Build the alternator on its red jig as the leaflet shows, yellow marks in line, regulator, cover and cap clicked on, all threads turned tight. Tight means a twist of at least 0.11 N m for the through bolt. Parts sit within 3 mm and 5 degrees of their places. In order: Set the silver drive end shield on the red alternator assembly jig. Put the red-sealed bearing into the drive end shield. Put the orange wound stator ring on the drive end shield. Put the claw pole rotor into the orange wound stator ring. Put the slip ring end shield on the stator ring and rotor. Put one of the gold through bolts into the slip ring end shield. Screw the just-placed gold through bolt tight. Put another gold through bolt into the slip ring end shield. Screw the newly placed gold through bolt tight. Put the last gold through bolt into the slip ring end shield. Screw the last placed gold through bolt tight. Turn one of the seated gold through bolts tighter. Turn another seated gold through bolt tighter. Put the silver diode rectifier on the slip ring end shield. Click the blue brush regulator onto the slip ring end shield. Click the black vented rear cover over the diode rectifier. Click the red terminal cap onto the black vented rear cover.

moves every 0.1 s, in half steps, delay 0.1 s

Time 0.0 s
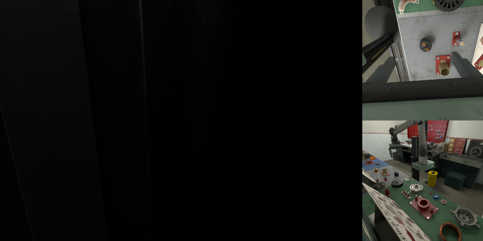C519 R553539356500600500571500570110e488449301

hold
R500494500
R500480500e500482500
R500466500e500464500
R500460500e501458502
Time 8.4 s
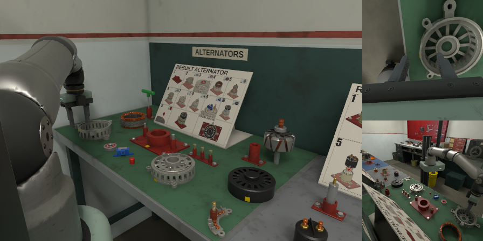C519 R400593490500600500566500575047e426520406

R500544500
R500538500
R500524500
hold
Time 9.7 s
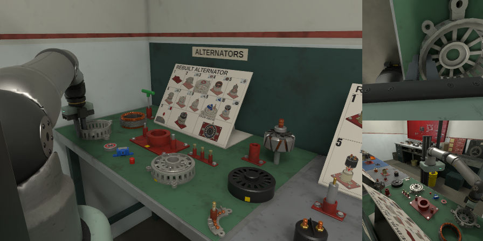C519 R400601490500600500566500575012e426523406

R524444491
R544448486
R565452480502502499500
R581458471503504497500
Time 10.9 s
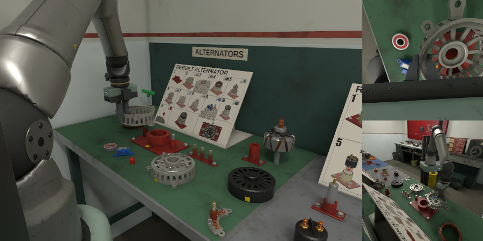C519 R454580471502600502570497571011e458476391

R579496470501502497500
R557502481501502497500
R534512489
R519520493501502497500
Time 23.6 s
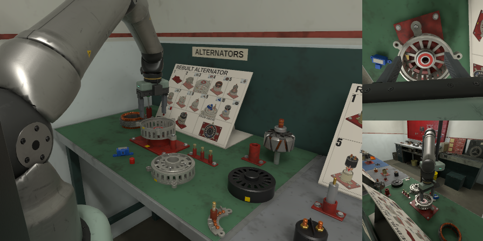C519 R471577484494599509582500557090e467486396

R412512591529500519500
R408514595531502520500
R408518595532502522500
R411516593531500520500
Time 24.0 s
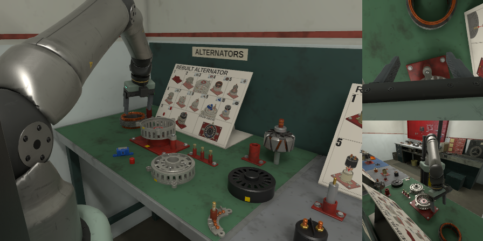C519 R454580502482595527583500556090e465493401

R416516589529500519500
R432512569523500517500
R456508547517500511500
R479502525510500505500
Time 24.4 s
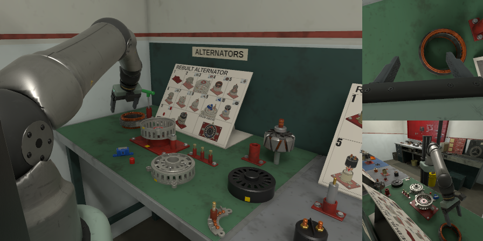C519 R436583520469584545583501556090e460509406

hold
hold
hold
R499524498501500502460
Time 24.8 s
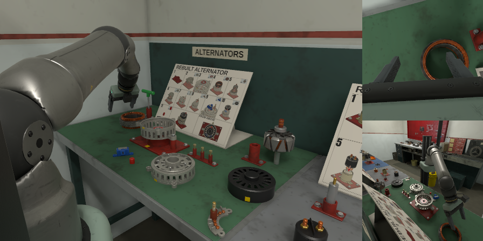C519 R434583523467581548583500557090e459512407

R500544496501500502460
R501552497500500500471
R500544500500500500500
R500542500
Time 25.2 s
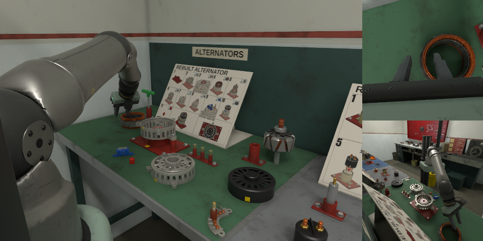C519 R434591522467581549583500556043e460516408

R500536500
R499522498
hold
R500500500
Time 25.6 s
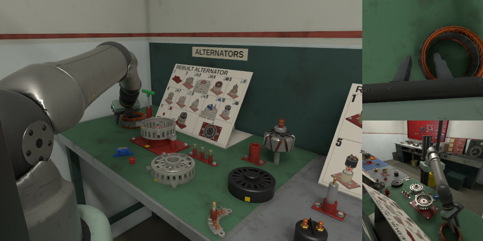C519 R434598522467581549583500556043e460521409

R500500500500500500460
R500502500500500500460
R500500500500500500464
hold
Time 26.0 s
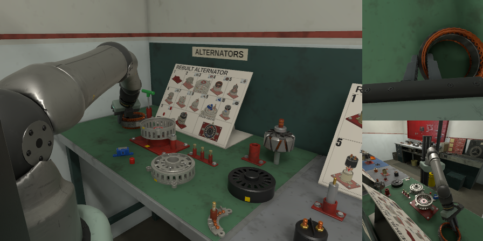C519 R434598522466581548582501557017e460521409

hold
hold
R501478497
R505454492
R518434480
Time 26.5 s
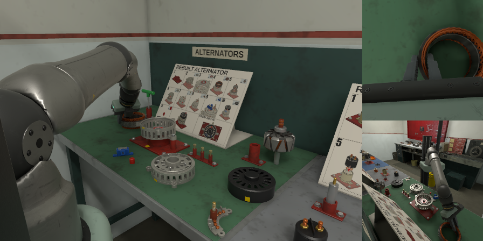C519 R433598522466581547582502557017e460520409

R532428460
R544432441
R549432426
R554436416
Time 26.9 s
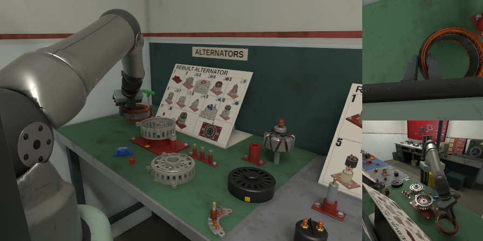C519 R439585513466581548583502556017e468500403

R558440412
R562452408
R562466404
R561478402
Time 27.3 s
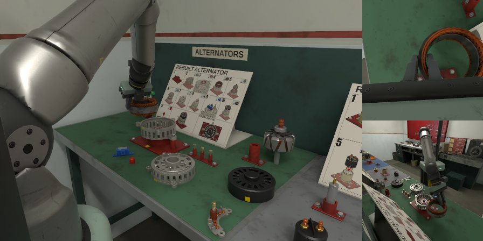C519 R452573494466581548583501556017e481479388

R561486406503500497500
R550492423
R536498443
R522508468
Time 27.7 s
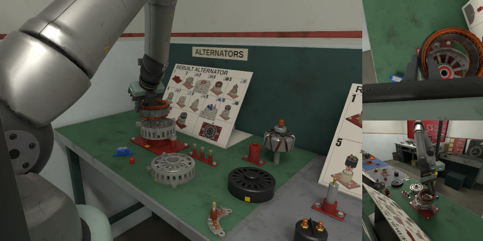C519 R464571474467581549583500556017e493469373

R511518485
R504512494
R503500497
hold
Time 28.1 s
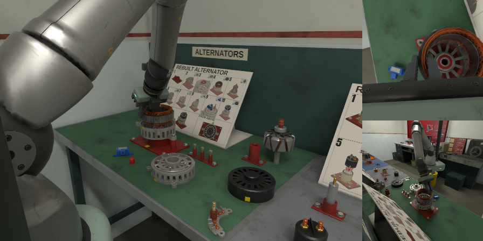C519 R467574469466581548583501556017e497470371

R502494499503500497500
R500496500
R500500500504500494500
R503504501
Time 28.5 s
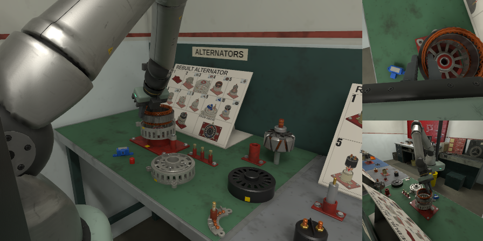C519 R467574469467581548583501556017e497470371

R501504502505498496500
R501504502
R502506499503500497500
R502506499
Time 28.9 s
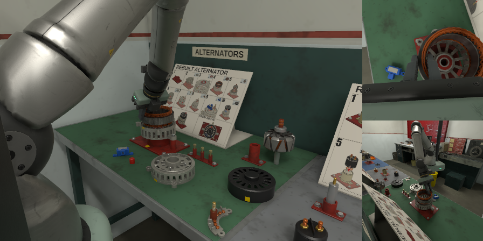C519 R467576469468581549582498557017e497471372

R502506499
R500504500
R500504500
R502506499503500497500
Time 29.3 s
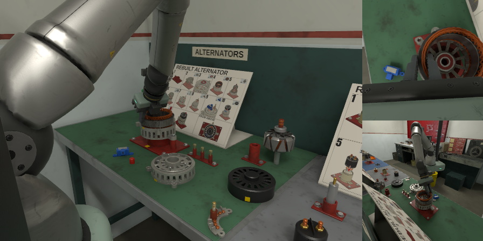C519 R468579469468581549582498557017e498472373

R502506499
R501504497
hold
hold
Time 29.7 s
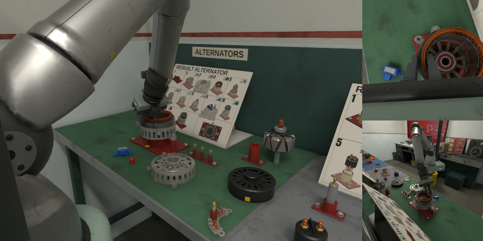C519 R468581469469581550582497557017e498473374

R500496500
hold
hold
hold
R501494497
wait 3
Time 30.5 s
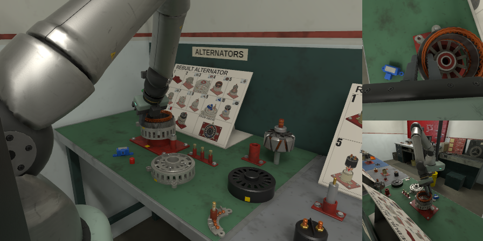C519 R468581469468581549582498557017e498473373

R501500502500500500525
hold
hold
hold
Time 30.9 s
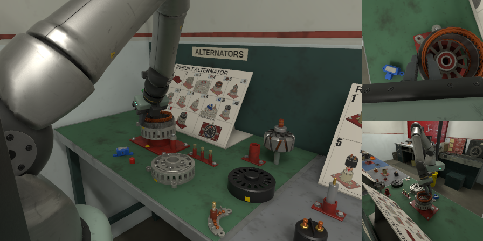C519 R468581469468582548582499557017e498473374

hold
hold
hold
hold
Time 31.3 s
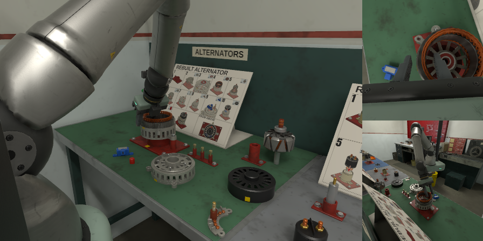C519 R468581469468581549582498557042e498473374

R500476500
R502452499
R515440494499500498500
R533442490495500498518
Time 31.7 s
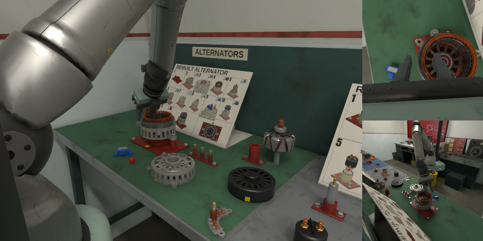C519 R469572469469581549582497557042e496468370

R556458483492500495500
R575478478489500493500
R596488472486500492500
R611490466485500489500
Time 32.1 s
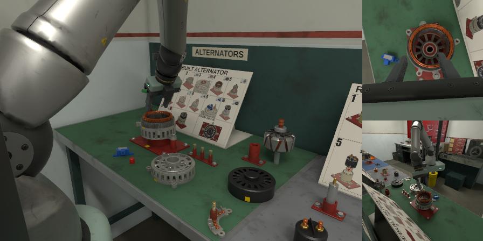C519 R482566465472586543582498557060e495464365

R617490464485500489500
R617490464483500489500
R620490465483500489500
R618490466485500489500
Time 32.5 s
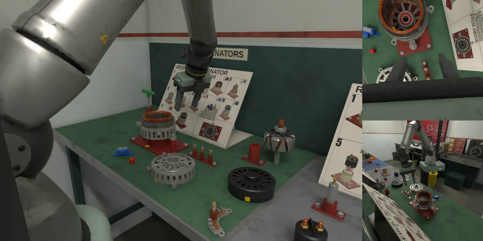C519 R509563457479592533582498557060e499464362

R617492464483502489500
R619490464483500489500
R617488464485500489500
R617490464485500489500
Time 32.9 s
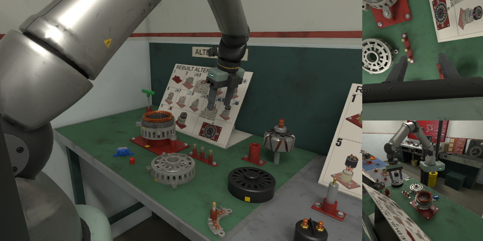C519 R535561449487597521582499557060e504468362

R617490464483500489500
R619490464483502489500
R615490465485502489500
R608490468485500489500
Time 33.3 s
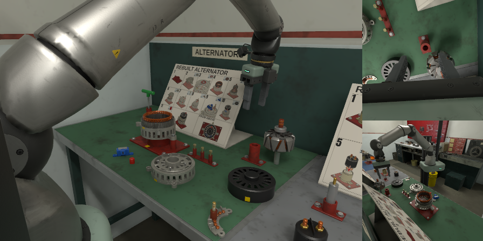C519 R561559441495599509582499557060e510477365

R583492477488500492500
R556496483493500494500
R527498492496500495500
hold
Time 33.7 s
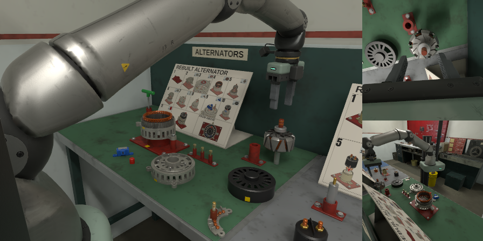C519 R578557435500600501582499557060e516488368

R500500500500500500500
hold
R500504500500500500480
R501522502
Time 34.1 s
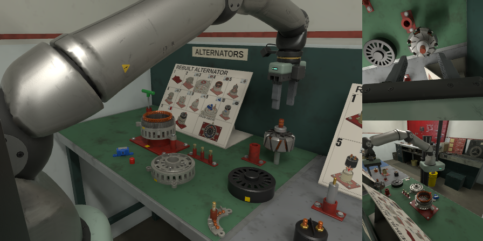C519 R578557435501600501582499557060e517488369

R502542499
R504550499
R502548499499500503500
R500542500
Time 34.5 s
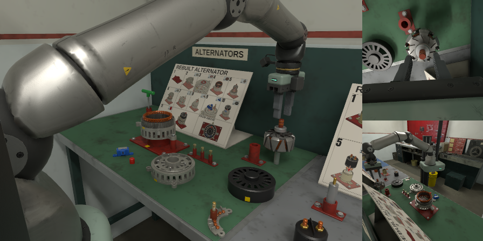C519 R578566435500600501582499557040e518491369

R500536500500500500500
R500520500
hold
R498500501
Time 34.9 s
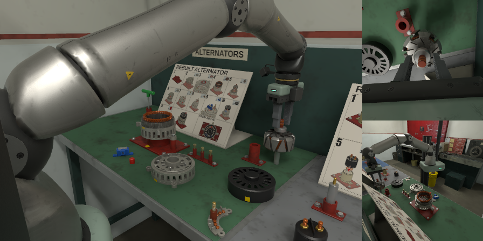C519 R579572435500600500582500557040e519494370

R498500501500500500460
hold
hold
hold
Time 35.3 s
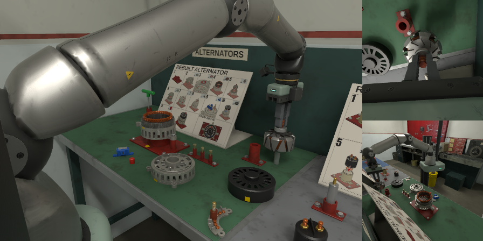C519 R578572435500600500582500557014e519494370

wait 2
R498474501
R493446503
R478414508
R461394517
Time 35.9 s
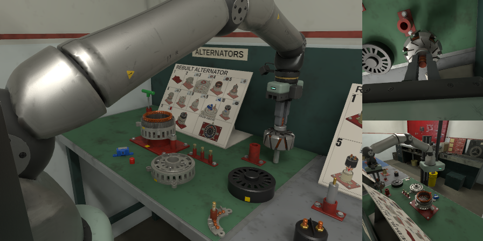C519 R578569436499600499582501557014e518492370

R441408525
R424432531
R407452537
R398460541
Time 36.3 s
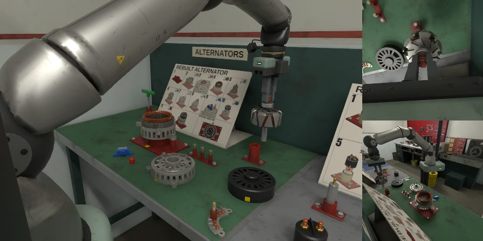C519 R563552442500600500582500557014e507479370

R393464540
R392464541
R392464543
R392464543
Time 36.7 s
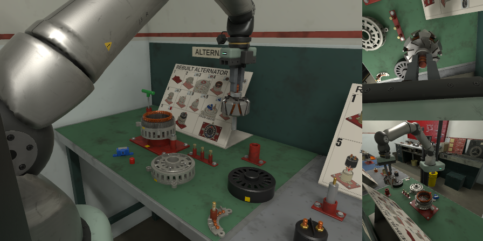C519 R542547450500600500582500557014e498472372

R392466541e457484512
R392466541e458488514
R390466544
R390464544
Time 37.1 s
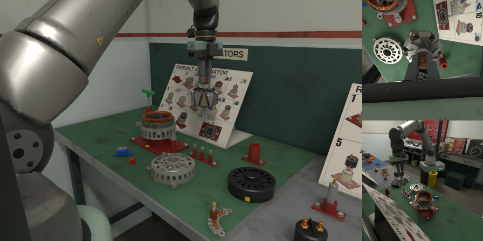C519 R518542460500600500582500557014e488469375

R392468541
R395470540
R405476536
R420484530
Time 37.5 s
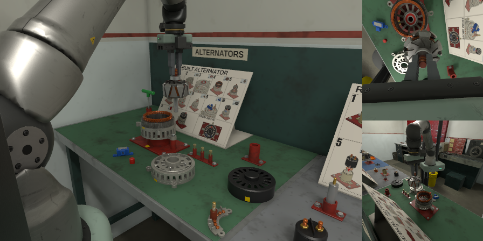C519 R494537470500600500582500557014e478469381

R444500521
R464516513
R485534506
R496546500
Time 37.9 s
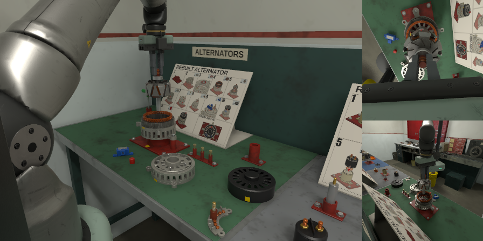C519 R480540475500600500582500557014e472472385

R500546496
R500534496
R501512497
hold
